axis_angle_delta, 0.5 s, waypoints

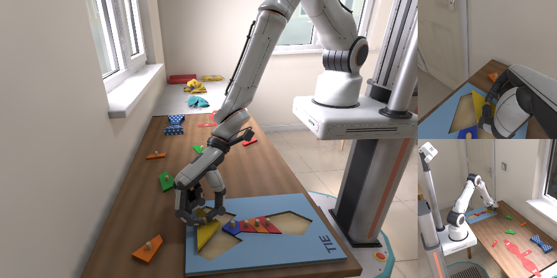R 572 450 37, -14 43 -89, 94 33 1, 0, tips 25 50 154, 26 78 157, 10 64 89, -14 60 79, -31 60 72. Base. Camera 540 867 476, 2 -90 -43, -100 -1 -4

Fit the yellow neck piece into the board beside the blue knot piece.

position: 0.0 0.1 -1.0; rotation: -0.86 0.50 0.08 0.6; gripper: 0.0; thumb: 0.1 0.6 -0.3; index: 0.1 -0.7 -0.3; middle: 0.0 0.0 0.0; ring: 0.0 0.0 0.0; little: 0.1 0.0 0.0
base: 0.0 0.0 0.0
